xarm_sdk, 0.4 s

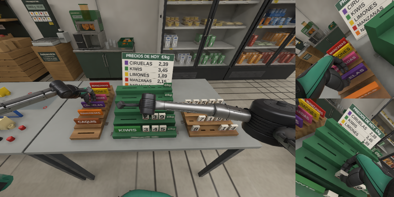R 470 64 113, 5 2 -100, 99 10 5, 7, tips 15 35 124, 24 57 126, 7 58 125, -10 42 56, -22 42 51. L 538 411 104, 7 1 -100, -99 -14 -7, 22, tips 15 -29 124, 24 -66 125, 6 -65 125, -10 -40 66, -21 -39 60. Base. Head 6 38. Camera 116 9 544, 74 8 -67, 11 -99 -1
right.set_servo_cartesian([469.8, 64.5, 112.6, 176.9, -0.7, 95.9])
right.set_gripper_position(62)
right.move_thumb(15.1, 35.4, 124.3)
right.move_index(23.9, 57.1, 125.6)
right.move_middle(6.7, 57.8, 125.3)
right.move_ring(-10.0, 42.4, 56.1)
right.move_little(-21.7, 41.7, 50.8)
left.set_servo_cartesian([537.7, 411.2, 104.3, -176.0, 0.0, -81.8])
left.set_gripper_position(194)
left.move_thumb(15.2, -28.6, 124.3)
left.move_index(24.2, -65.6, 125.4)
left.move_middle(6.3, -65.3, 125.2)
left.move_ring(-9.8, -39.9, 65.8)
left.move_little(-21.0, -38.7, 60.0)
base.move(0.0, 0.0, 0.0)
head.move(6.1, 37.9)

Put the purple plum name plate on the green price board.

right.set_servo_cartesian([469.8, 64.6, 105.0, 176.9, -0.7, 95.9])
right.set_gripper_position(0)
right.move_thumb(17.1, 51.0, 118.9)
right.move_index(22.2, 49.4, 122.6)
right.move_middle(5.8, 51.0, 122.3)
right.move_ring(-10.5, 41.9, 56.7)
right.move_little(-21.4, 41.7, 50.7)
left.set_servo_cartesian([537.8, 411.3, 104.2, -176.0, 0.0, -81.8])
left.set_gripper_position(196)
left.move_thumb(15.4, -28.9, 124.4)
left.move_index(24.5, -65.9, 125.4)
left.move_ring(-9.9, -39.8, 65.7)
left.move_little(-20.7, -38.8, 60.1)
